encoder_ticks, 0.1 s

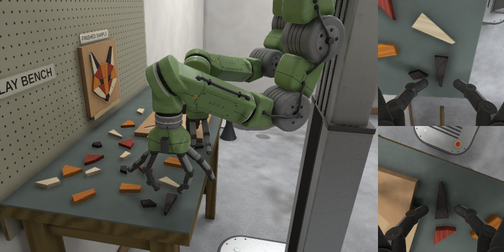R joints -48 -30 60 71 134 127 71, 305 54 26, 0 -1 -100, -37 93 -1, 126, tips 18 -97 133, 18 106 126, -18 28 147, -18 -28 147. L joints 31 -26 31 110 116 153 88, 312 338 53, 0 0 -100, -100 -5 0, 126, tips 18 98 131, 18 -104 128, -18 -28 147, -18 28 147. Torso joints 789. Base. Camera 142 895 449, 20 -90 -39, -98 -22 0
1497,1709,2729,2861,3578,3497,2860,126,18,-97,133,18,106,126,-18,28,147,-18,-28,147,2403,1754,2398,3299,3365,3786,3045,126,18,98,131,18,-104,128,-18,-28,147,-18,28,147,789,0,0,2048

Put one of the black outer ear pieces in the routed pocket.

1497,1714,2710,2863,3591,3476,2874,126,18,-96,133,18,106,126,-18,28,147,-18,-28,147,2403,1754,2398,3299,3366,3786,3045,126,18,98,131,18,-105,127,-18,-28,147,-18,28,147,789,0,0,2048
